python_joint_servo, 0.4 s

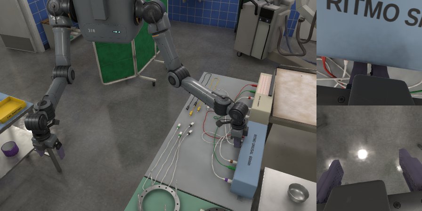R joints 29 -5 -10 67 3 -96 8, 584 -151 100, 0 0 -100, 0 -100 0, 94. L joints 12 19 51 68 10 -83 13, 335 708 52, 3 14 -99, 97 -24 0, 11. Torso joints 591. Base. Camera 1197 503 996, -75 -17 -65, -19 98 -3
right.servo_j([0.497, -0.085, -0.168, 1.172, 0.056, -1.676, 0.132])
right.gripper.move(0.094)
left.servo_j([0.217, 0.339, 0.888, 1.190, 0.175, -1.451, 0.223])
left.gripper.move(0.011)
torso.move(0.591)
base.move(0.000, 0.000, 0.000)

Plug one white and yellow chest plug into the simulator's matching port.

right.servo_j([0.501, -0.089, -0.169, 1.167, 0.057, -1.674, 0.134])
left.servo_j([0.221, 0.345, 0.888, 1.184, 0.174, -1.438, 0.223])
left.gripper.move(0.000)
